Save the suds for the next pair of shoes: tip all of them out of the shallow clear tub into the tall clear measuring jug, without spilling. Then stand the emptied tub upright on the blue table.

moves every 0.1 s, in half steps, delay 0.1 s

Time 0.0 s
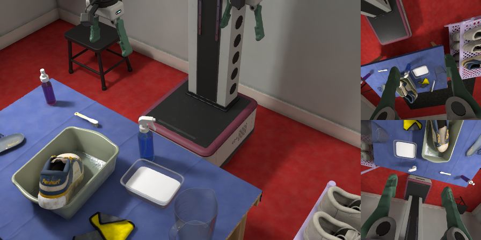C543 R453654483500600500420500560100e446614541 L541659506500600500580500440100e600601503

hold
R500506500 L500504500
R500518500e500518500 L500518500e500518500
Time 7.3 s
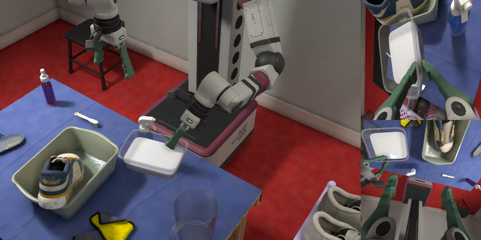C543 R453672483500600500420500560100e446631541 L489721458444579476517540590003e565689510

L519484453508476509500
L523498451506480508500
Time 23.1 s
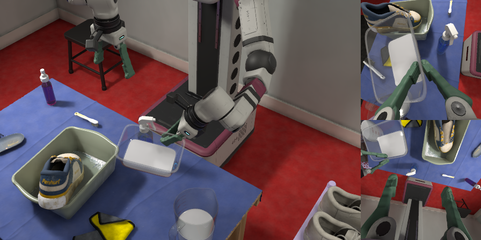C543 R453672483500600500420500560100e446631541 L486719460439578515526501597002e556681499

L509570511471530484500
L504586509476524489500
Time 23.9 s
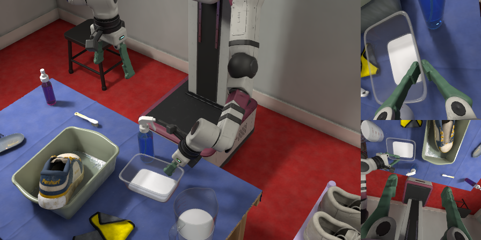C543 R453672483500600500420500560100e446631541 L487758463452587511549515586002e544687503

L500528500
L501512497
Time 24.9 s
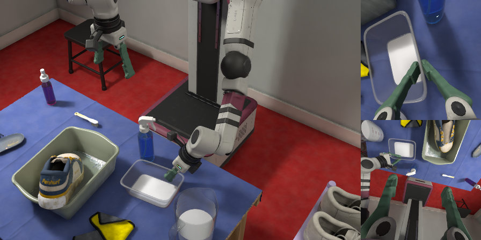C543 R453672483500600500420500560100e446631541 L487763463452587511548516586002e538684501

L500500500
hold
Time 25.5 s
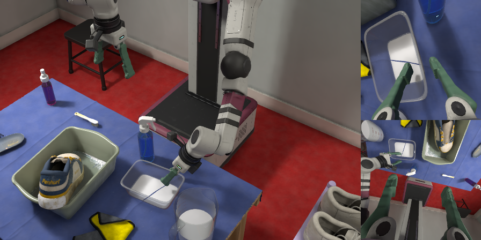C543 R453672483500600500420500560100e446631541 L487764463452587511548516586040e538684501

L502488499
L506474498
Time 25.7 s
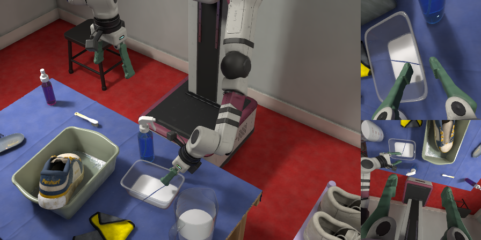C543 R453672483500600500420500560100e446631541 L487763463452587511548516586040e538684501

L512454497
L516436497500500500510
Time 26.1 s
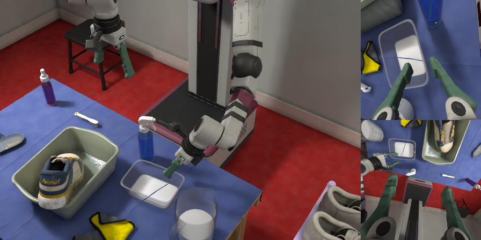C543 R453672483500600500420500560100e446631541 L490751462452587510548516586040e547687504

L521408498
L519414498503502501500
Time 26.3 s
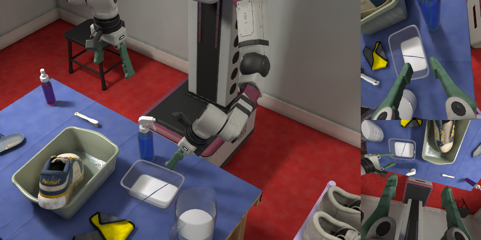C543 R453672483500600500420500560100e446631541 L492741462453588509548517586042e553687504

L514430498
L509450496
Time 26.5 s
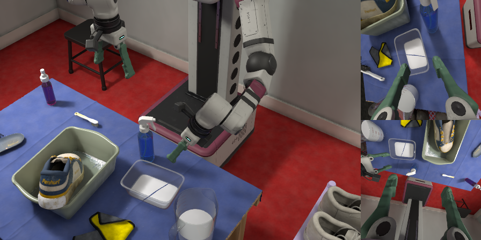C543 R453672483500600500420500560100e446631541 L494732462452587510548516586058e557685503

L506470498
L502484499
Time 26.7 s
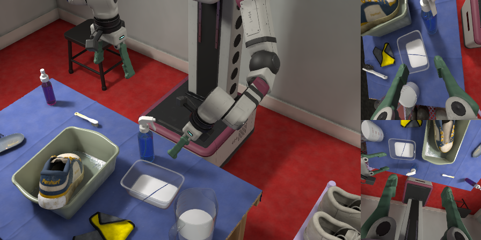C543 R453672483500600500420500560100e446631541 L495727461452587511548516586060e559683501

L500494500
L500498500
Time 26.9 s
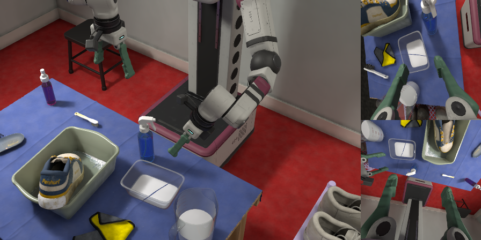C543 R453672483500600500420500560100e446631541 L495726461452587511549516586060e560683501

hold
hold
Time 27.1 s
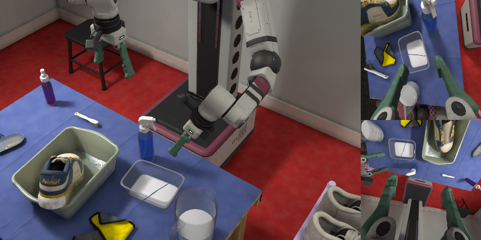C543 R453672483500600500420500560100e446631541 L495726461452587511549516586060e560683501

hold
hold
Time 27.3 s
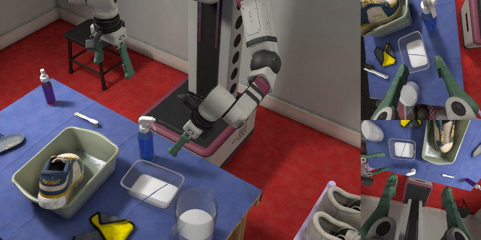C543 R453672483500600500420500560100e446631541 L495726461452587511549516586060e560683501

hold
hold
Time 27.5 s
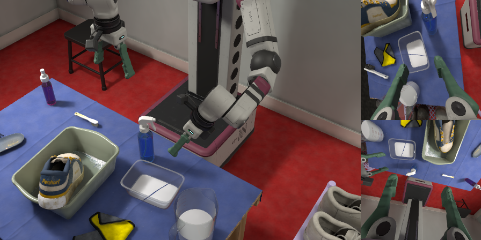C543 R453672483500600500420500560100e446631541 L495726461452587511549516586060e560683501

hold
hold
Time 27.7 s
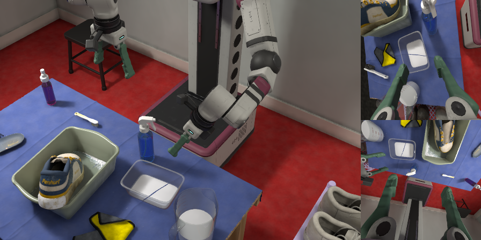C543 R453672483500600500420500560100e446631541 L495726461452587511549516586060e560683501

hold
hold
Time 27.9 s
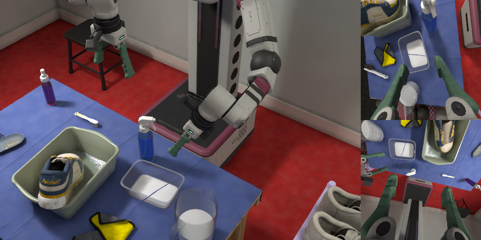C543 R453672483500600500420500560100e446631541 L495726461452587511549516586060e560683501

hold
hold
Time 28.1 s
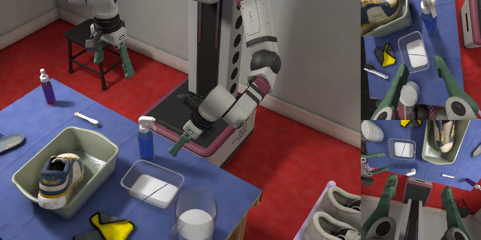C543 R453672483500600500420500560100e446631541 L495726461452587511549516586060e560683501

hold
hold
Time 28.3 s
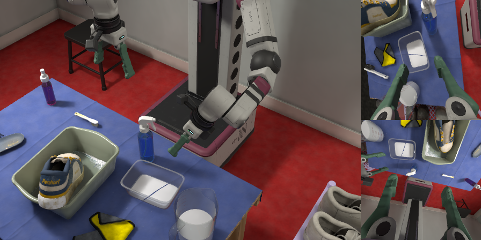C543 R453672483500600500420500560100e446631541 L495726461452587511549516586060e560683501

done
